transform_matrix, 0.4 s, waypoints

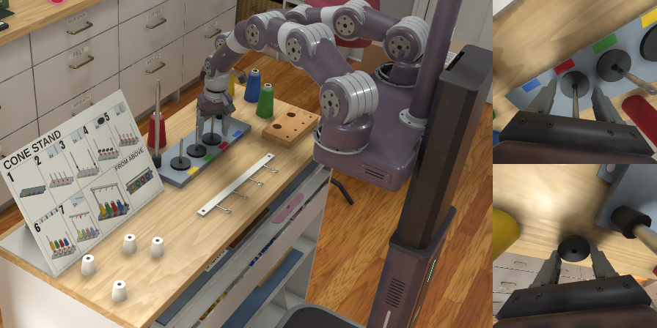R 659 -170 10, 23 13 -96, -49 87 0, 55. L 527 -9 31, 1 1 -100, 64 76 1, 67. Base. Camera -371 1495 1188, 37 -72 -59, -85 -51 9
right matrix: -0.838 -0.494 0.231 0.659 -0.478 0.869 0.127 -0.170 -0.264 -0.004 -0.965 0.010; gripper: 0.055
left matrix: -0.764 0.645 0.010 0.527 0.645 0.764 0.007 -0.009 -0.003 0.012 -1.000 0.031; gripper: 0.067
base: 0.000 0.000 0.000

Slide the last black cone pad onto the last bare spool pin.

right matrix: -0.929 -0.270 0.252 0.602 -0.262 0.963 0.067 -0.204 -0.260 -0.004 -0.965 0.074; gripper: 0.050
left matrix: -0.772 0.635 0.010 0.511 0.635 0.772 0.008 0.018 -0.003 0.013 -1.000 0.127
